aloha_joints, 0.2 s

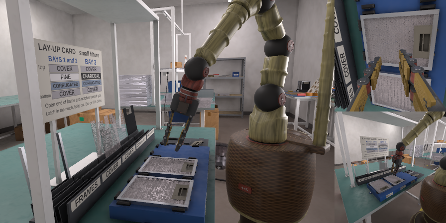R joints 8 -11 38 109 -24 33 -27, 495 -128 901, 19 -25 -95, -58 75 -31, 35. Torso joints 105. Base. Camera 1003 461 1152, -63 -76 -17, -77 64 -2
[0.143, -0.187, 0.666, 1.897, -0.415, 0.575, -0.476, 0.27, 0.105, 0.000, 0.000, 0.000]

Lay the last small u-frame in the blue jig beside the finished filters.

[0.079, -0.159, 0.746, 1.766, -0.748, 0.563, -0.167, 0.24, 0.105, 0.000, 0.000, 0.000]
